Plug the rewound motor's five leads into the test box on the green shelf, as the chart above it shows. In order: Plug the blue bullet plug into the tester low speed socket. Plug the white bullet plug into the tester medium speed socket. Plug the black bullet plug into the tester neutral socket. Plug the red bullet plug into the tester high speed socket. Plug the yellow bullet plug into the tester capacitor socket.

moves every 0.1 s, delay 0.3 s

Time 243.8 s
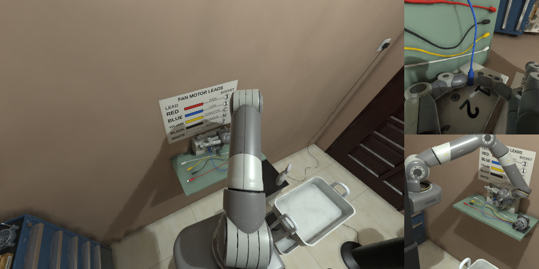C547 R510699406421558480447419474018t500478658i530613666m500519661r470613666e538584361

R506489498r500502498
R509481495t500497500i500502498r500505496
R508471487501499500500r500505496
R505462476502497499500r500504496
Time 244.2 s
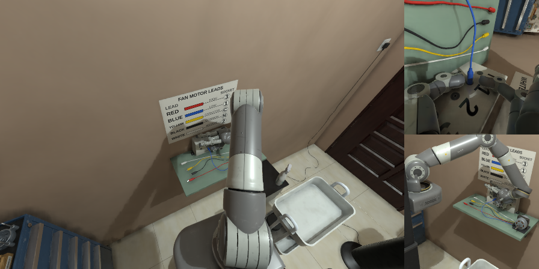C547 R511698405421558480447419474027t500474658i530623658m500525660r470620661e538584361

R496459467506493495500r500501499
R485462463511486490500r500501499
R475471465514481487500r500503497
R469482470515478486500r500503497
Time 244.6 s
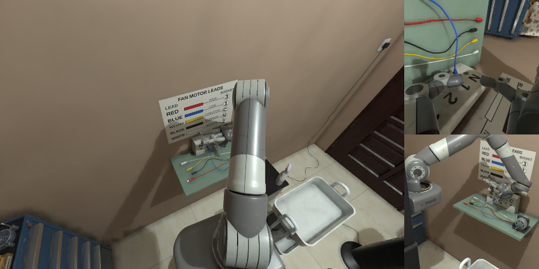C547 R514684398422560480446421470031t500472658i530624657m500526660r470623658e537572355

R465494477516477486500
R463504484516478485500r500503497
R460513490516478485500
R458521495517478485500
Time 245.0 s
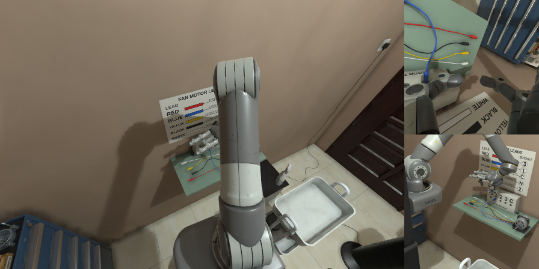C547 R504674384442578477446441440031t500472658i530624657m500526660r470623659e521551338

R458529500517479485500
R458535504517479485500e460508491
R463538506515482487500
R472538507513485489500
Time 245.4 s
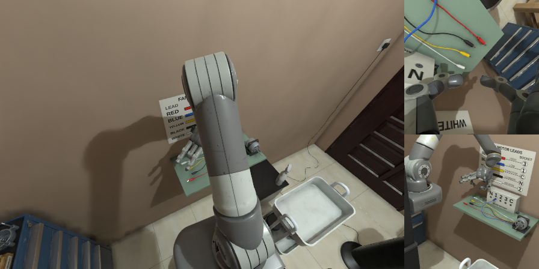C547 R487682380467593483461471413031t500472658i530624657m500526660r470622659e505544326

R482531506509490492500
R491520503505495496500
R497510501
hold
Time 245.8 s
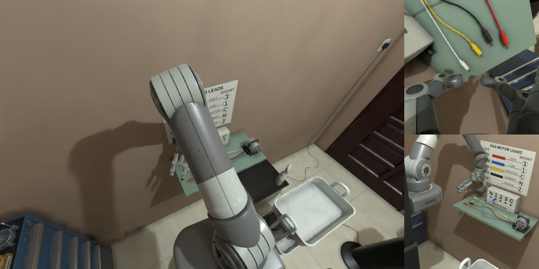C547 R473698383487599497483494402031t500472658i530624657m500526660r470622659e488550325

hold
hold
hold
hold
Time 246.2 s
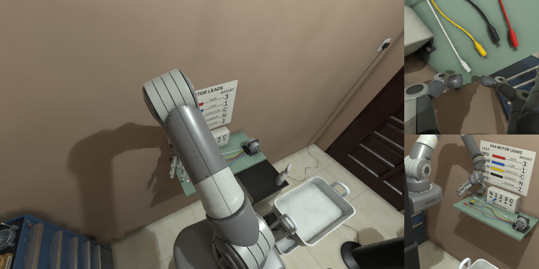C547 R472702383489599499485498401031t500472658i530624657m500526660r470622659e483553326

R501500501
hold
R500500501
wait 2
R501506502500498499500m500499500r500502498
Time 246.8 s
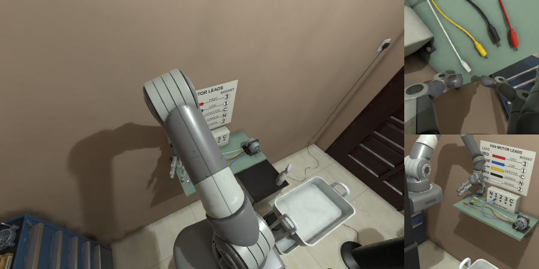C547 R472702383489599499485498401031t500472658i530624657m500526660r470622659e484553326

R503512505500497499500t500502499i500497503m500496498r500501499
R503519506500496499500t500501500i500501500m500499500r500503498
R503522507500495499500r500504496
R502520504i500501499r500503497
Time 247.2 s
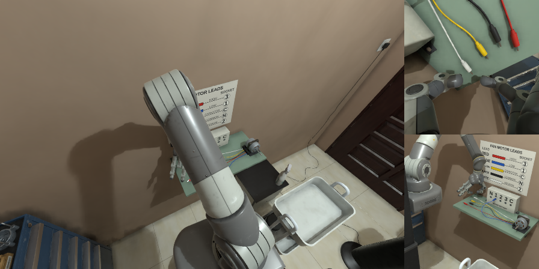C547 R472703384490599499486498401031t500472658i530624657m500526660r470622659e483554327

R500515501501499499500t500503500m500496500
R500510500t500505500m500495500
R500506500
R501503500t500504500m500495500
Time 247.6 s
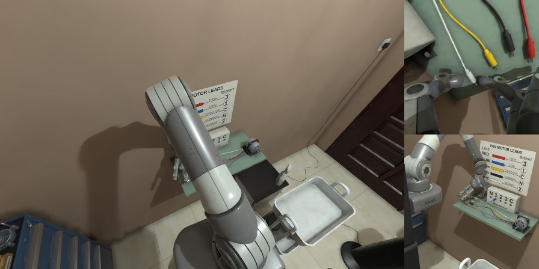C547 R473711386492600498492497400029t500473658i530624658m500525660r470624657e482560332

Rm500495500
Rt500502501
R500502499t500503501m500496501
Rt500503501m500496501
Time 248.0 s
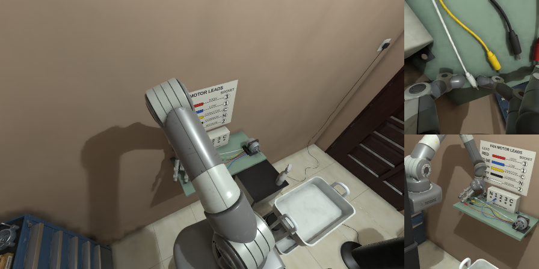C547 R473714387492600499492499400020t500477657i530622659m500520660r470624657e480562334

Rt500504500m500495500
Rt500504500m500495500
Rt500499500m500499500
Rt500504498i500500499m500492496r500497503
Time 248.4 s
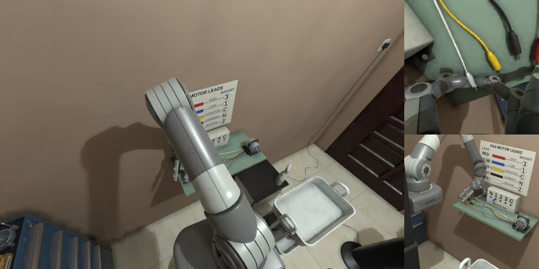C547 R473714387492600499492499400012t500479657i530622659m500515660r470624657e480562334

Rt500509495i500497502m500483490r500493506
Rt500514492i500493505m500477485
Ri500491507m500480486r500492506
Rt500515492i500491507m500479486r500492506
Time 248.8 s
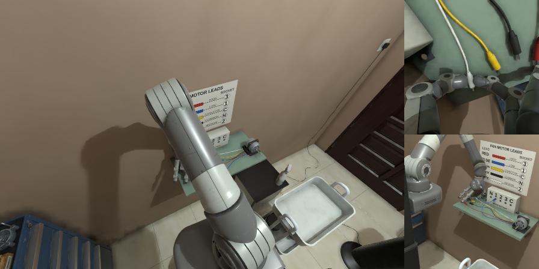C547 R473714387492600499492499400008t500481657i530622659m500512660r470624657e480562334

Rt500515493i500491507m500478486r500492506
Ri500491507r500492505
Rt500514493r500492505
Rm500477485r500492505
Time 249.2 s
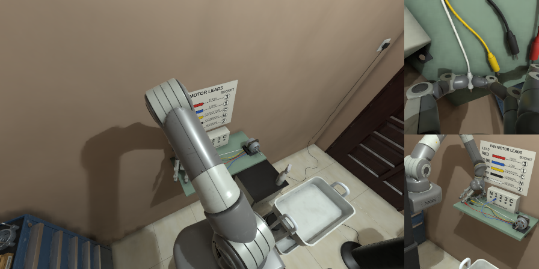C547 R473714386493600497492497400004t500483656i530618663m500510659r470615665e480563334

Ri500492506r500492505
Rr500492504
hold
R501501500
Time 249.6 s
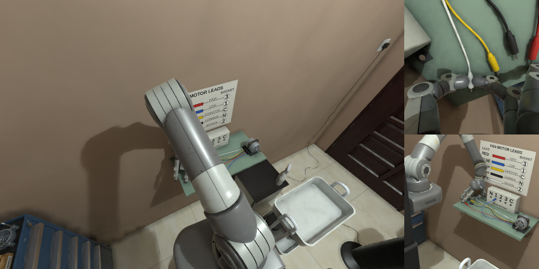C547 R473714386493600497492496400003t500484656i530616664m500510659r470606671e480563334

R502499499r500496501
R505494496
R509488493501500501500
R515479488498505504500
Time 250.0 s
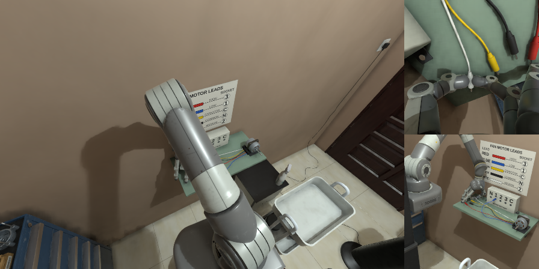C547 R473714386493600497492496400003t500484657i530616665m500510659r470598675e480562334

R521472483494510506500
R526469482489514508500
R530471483486517510500
R532476487485518511500
